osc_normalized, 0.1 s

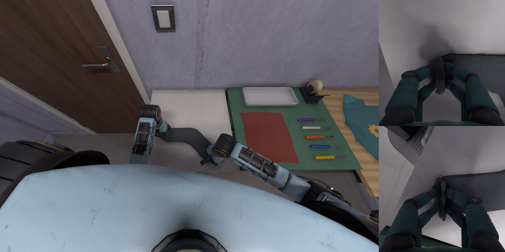R 280 -74 140, 4 4 -100, 68 73 6, 5, tips 19 -11 132, 19 11 131, -19 10 131, -19 -13 131. L 352 212 140, 2 -6 -100, 24 -97 6, 4, tips 19 8 131, 19 -12 132, -19 -10 132, -19 10 131. Base. Camera 111 12 799, 43 9 -90, 21 -98 0

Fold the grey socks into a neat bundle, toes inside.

[0.000, 0.000, 0.000, 0.000, 0.000, 0.000, 1.00, 0.000, -0.009, -0.001, 0.000, -0.009, 0.002, 0.000, -0.012, 0.001, 0.000, 0.000, 0.000, 0.000, 0.000, 0.000, 0.000, 0.000, 0.000, 1.00, 0.000, 0.000, 0.000, 0.000, 0.000, 0.000, 0.000, 0.008, -0.001, 0.000, -0.007, -0.002, 0.000, 0.000, 0.000]
